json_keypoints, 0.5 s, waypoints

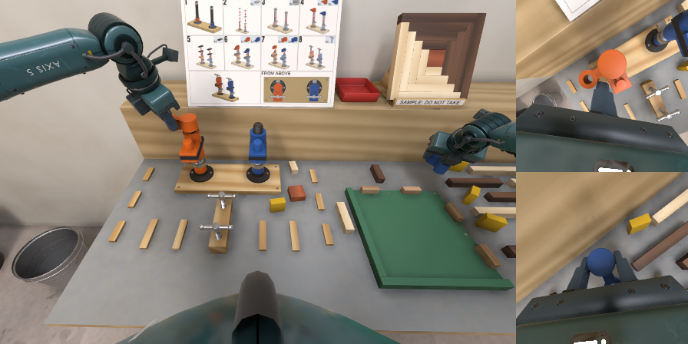R 618 -550 75, 53 -27 -80, -46 -89 0, 43. L 577 212 215, 30 -9 -95, -68 -72 -15, 0. Base. Head 0 44. Camera 111 0 501, 72 0 -69, 0 -100 0
{"right": {"points": [554.2, -517.4, 171.5, 632.4, -521.8, 75.3, 603.3, -578.1, 75.0]}, "left": {"points": [540.8, 222.4, 329.0, 569.8, 205.0, 213.4, 583.3, 219.4, 216.3]}, "base": [0.0, 0.0, 0.000], "head": [-0.001, 0.767]}

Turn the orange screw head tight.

{"right": {"points": [532.8, -403.2, 215.8, 609.4, -407.7, 119.6, 586.9, -457.4, 119.5]}, "left": {"points": [610.2, 175.9, 328.6, 639.1, 158.8, 213.0, 652.7, 173.5, 216.0]}}
